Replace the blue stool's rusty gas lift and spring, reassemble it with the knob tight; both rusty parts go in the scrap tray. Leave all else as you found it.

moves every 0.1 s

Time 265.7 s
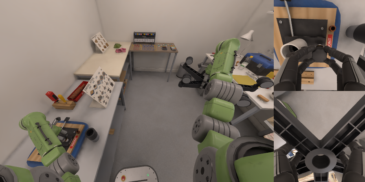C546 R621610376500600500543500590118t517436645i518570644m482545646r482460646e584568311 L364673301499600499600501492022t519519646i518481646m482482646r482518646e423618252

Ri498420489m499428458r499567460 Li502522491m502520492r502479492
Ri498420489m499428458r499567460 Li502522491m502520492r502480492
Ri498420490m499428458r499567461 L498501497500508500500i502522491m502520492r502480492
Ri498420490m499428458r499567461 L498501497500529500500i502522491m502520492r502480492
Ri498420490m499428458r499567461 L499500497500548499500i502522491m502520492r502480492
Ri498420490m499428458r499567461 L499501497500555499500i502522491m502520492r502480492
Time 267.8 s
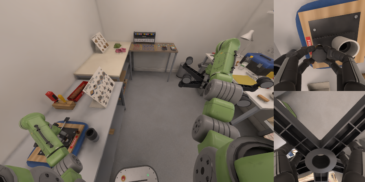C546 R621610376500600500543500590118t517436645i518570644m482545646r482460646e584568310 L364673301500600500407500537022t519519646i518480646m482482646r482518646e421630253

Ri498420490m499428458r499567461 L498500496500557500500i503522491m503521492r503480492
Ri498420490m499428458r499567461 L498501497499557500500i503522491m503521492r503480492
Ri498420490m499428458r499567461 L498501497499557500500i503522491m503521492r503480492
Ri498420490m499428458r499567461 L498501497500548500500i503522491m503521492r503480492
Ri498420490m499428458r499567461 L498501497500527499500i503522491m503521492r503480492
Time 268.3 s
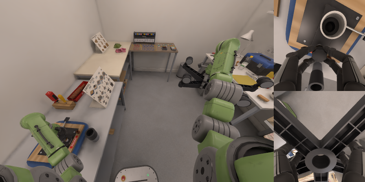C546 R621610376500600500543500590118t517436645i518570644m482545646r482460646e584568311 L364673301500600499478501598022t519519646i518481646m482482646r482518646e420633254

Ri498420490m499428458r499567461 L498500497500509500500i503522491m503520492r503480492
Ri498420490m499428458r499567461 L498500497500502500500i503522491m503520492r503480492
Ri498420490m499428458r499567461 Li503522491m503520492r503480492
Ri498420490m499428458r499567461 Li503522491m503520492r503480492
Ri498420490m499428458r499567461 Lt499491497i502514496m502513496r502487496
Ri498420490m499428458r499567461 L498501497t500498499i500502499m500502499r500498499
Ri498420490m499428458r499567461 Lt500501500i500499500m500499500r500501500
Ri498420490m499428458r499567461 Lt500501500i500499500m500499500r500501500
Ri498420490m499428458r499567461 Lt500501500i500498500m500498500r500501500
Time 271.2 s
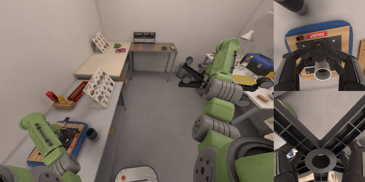C546 R621609377500600500543500590118t517436645i518570644m482545646r482460646e584568311 L364673301500600500482500402038t519527646i518473646m482473647r482527646e423622253

Ri498420490m499428458r499568461 L499500498501442501500
Ri498420490m499428458r499568461 L499500498500442500500
Ri498420490m499428458r499568461 L499500499500442500500e499494502
Ri498420490m499428458r499568461 L499500499500441500500
Ri498420490m499428458r499568461 L499500498500442500500
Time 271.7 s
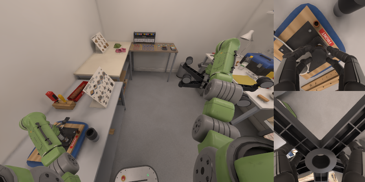C546 R621609377500600500543500590118t517436645i518570644m482545646r482460646e584568311 L364673301500600499570500429038t519527646i518473646m482473647r482527646e423618252

Ri498420490m499428458r499568461 L499500498500442500500
Ri498420490m499428458r499568461 L498500498500442500500
Ri498420490m499428458r499568461 L498500498501441501500
Ri498420490m499428458r499568461 L499500498501442501500
Ri498420490m499428458r499568461 L499500498500442500500
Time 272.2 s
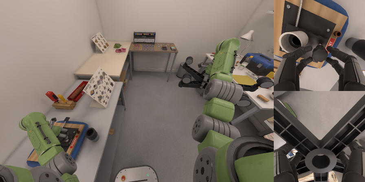C546 R621609377500600500543500590118t517436645i518570644m482545646r482460646e584568311 L364673301500600499593501536038t519527646i518473646m482473647r482527646e424612252

Ri498420490m499428458r499568461 L499499499500442500500
Ri498420490m499428458r499568461 L499499499500442500500
Ri498420490m499428458r499568461 L499500498500442500500
Ri498420490m499428458r499568461 L498500498500450500500
Ri498420490m499428458r499568461 L499500499500472500500
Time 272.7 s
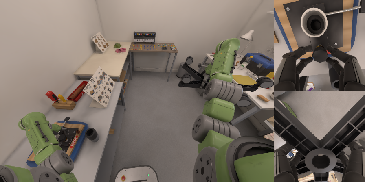C546 R621609377500600500543500590118t517436645i518570644m482545646r482460646e584568311 L364673301500600499523501597038t519527646i518473646m482473647r482527646e423607252

Ri498420490m499428458r499568461 L499500499500491500500
Ri498420490m499428458r499568461 Le501521500
Ri498420490m499428458r499568461 Le501522500
Ri498420490m499428458r499568461
Ri498420490m499428458r499568461
Ri498420490m499428458r499568461 Lt500497500i500504500m500505500r500496500
Ri498420490m499428458r499568461 Lt500496500r500495500
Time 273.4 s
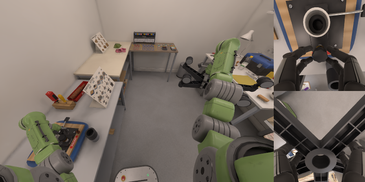C546 R621609377500600500543500590118t517436645i518570644m482545646r482460646e584568311 L364673301500600499521501598035t519526646i518475646m482475647r482526646e423606253

Ri498420490m499428458r499568461 Li500504500m500505500
Ri498420490m499428458r499568461 Lt500496500i500504500m500505500r500495500
Ri498420490m499428458r499568461 Lt500496500i500504500m500505500r500499500
Ri498420490m499428458r499568461 Lt500501500i500504500m500505500r500501500
Ri498420490m499428458r499568461 Li500504500m500500499r500501500
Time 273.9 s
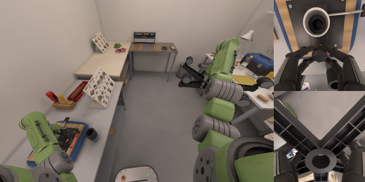C546 R621609377500600500543500590118t517436645i518570644m482545646r482460646e584568311 L364673301500600499521501598027t519523646i518479646m482480647r482523647e423606252

Ri498420490m499428458r499568461 Lt500497500i500502500m500504499r500496499
Ri498420490m499428458r499568461 Lt500490498i500510497m500512496r500486496
Ri498420490m499428458r499568461 Lt500484495i500518493m500520492r500477492
Ri498420490m499428458r499568461 L499500498500508500500t500483494i500521491m500523491r500476491
Ri498420490m499428458r499568461 L499500498501530500500m500523490
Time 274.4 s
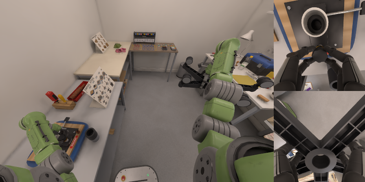C546 R621609376500600500543500590118t517436645i518570644m482545646r482460646e584568311 L364673301500600499530501595022t519520646i518482646m482482646r482520646e423606252

Ri498420490m499428458r499568461 L498500498501549500500
Ri498420490m499428458r499568461 L498499498500557500500t499486494i500521491m500522491
Ri498420490m499428458r499568461 L499499498500558500500
Ri498420490m499428458r499568461 L499500498500558499500
Ri498420490m499428458r499568461 L499500498500557499500
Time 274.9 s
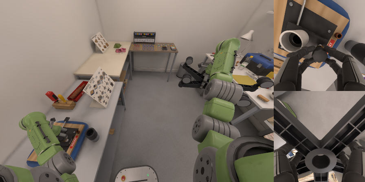C546 R621609376500600500543500590118t517436645i518570644m482545646r482460646e584568311 L364673301500600499597500524022t519520646i518482646m482483646r482520646e424610252

Ri498420490m499428458r499568461 L499499497500557500500
Ri498420490m499428458r499568461 L499499497500558500500
Ri498420490m499428458r499568461 L499500497500558499500
Ri498420490m499428458r499568461 L499500497500558499500
Ri498420490m499428458r499568461 L499499497500558499500
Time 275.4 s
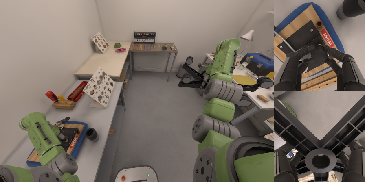C546 R621609376500600500543500590118t517436645i518570644m482545646r482460646e584568311 L364673301499600500569500428022t519519646i518482646m482482646r482520646e424614252

Ri498420490m499428458r499568461 L499499496500558499500
Ri498420490m499428458r499568461 L499500496500558500500
Ri498420490m499428458r499568461 L499500496500558500500
Ri498420490m499428458r499568461 L499499496500558499500
Ri498420490m499428458r499568461 L498500496499558499500
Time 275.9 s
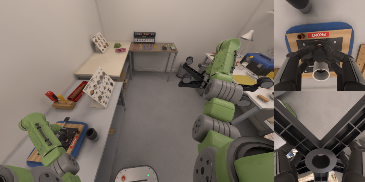C546 R621609376500600500543500590118t517436645i518570644m482545646r482460646e584568310 L364673301500600501482501402022t519519646i518481646m482482646r482519646e424618251

Ri498420490m499428458r499568461 L498500496499558500500
Ri498420490m499428458r499568461 L499499496500558500500
Ri498420490m499428458r499568461 L498499496500557500500
Ri498420490m499428458r499568461 L498500496499557500500
Ri498420490m499428458r499568461 L498499496499558500500
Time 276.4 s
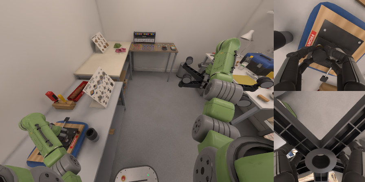C546 R621609376500600500543500590118t517436645i518570644m482545646r482460646e584568310 L364673301500600500403500476022t519519646i518481646m482482646r482519646e423622252

Ri498420490m499428458r499568461 L498500497499558500500
Ri498420490m499428458r499568461 L498500497500558500500
Ri498420490m499428458r499568461 L498499497500558500500i501522491m501522491r501480492
Ri498420490m499428458r499568461 L497499497500558500500
Ri498420490m499428458r499568461 L497500497499558500500
